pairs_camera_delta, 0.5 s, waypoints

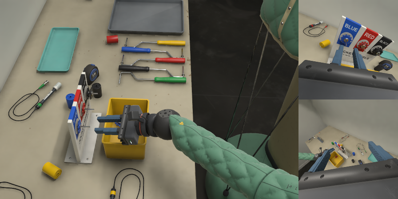R -81 -551 1095, -62 76 -19, -73 -47 50, 110. L -147 77 1061, -96 3 28, 13 -83 54, 28. Camera 1762, 0 -70 -71

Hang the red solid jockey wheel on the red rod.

R: position x=+0 y=+0 z=+0 rotation rx=+0.0 ry=+0.0 rz=+0.0 | L: position x=+19 y=-6 z=-2 rotation rx=+15.9 ry=+8.4 rz=-19.0 grip=-3
